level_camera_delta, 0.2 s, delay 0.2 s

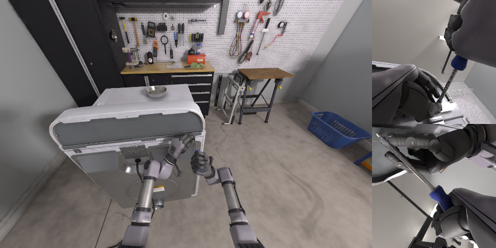R 73 419 315, 19 -98 -8, -98 -19 -3, 0, tips 19 64 106, 21 41 68, 5 37 66, -11 32 61, -26 33 60. L 32 481 453, 71 4 70, -2 100 -3, 5, tips 16 -38 124, 22 -62 125, 5 -54 126, -11 -37 59, -27 -36 54. Base. Head 0 40. Camera 1385, 0 65 76, 100 0 0

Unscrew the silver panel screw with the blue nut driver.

R450506496523503408500t506520481i500498497m500504497r500501499l500502495 L504499505500500500499t501496499i500499500m500494500r501501501l500501501 B500500500
